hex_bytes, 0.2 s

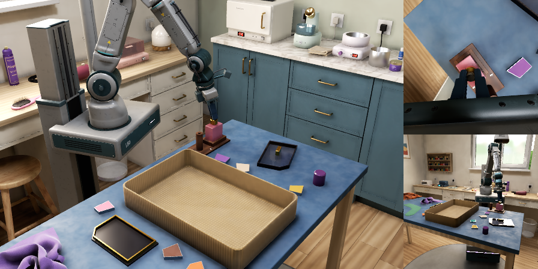R 41 664 1431, 24 97 7, 29 -1 -96, 13. Base. Camera 783, 0 46 89, 100 1 0

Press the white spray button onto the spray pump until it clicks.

807803798800800800FF1800800800
